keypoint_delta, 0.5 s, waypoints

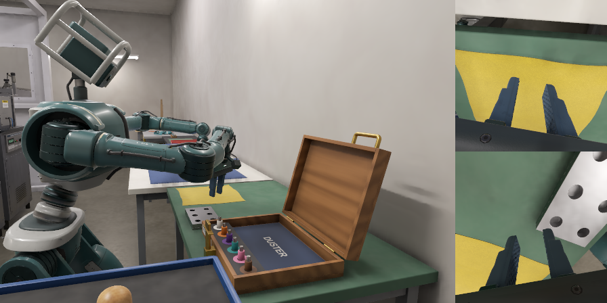R -40 309 1056, -12 98 14, -59 4 -80, 30. L -109 323 1387, 2 97 -25, 99 1 12, 30. Base. Camera 387, 0 15 99, 100 -1 0

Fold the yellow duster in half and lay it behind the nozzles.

R488511607519497504486493546 L500500500
